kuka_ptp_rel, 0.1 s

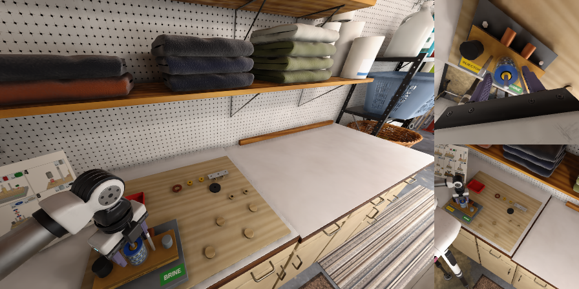R joints -91 101 71 138 68 94 84, 523 97 116, 0 0 -100, 71 -70 0, 64. Torso joints 675. Base. Camera 253 -35 557, 79 -33 -51, -39 -92 0

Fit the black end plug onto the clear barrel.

PTP_REL {A1 0.02, A2 0.47, A3 -1.21, A4 -0.57, A5 -1.18, A6 0.61, A7 0.15}
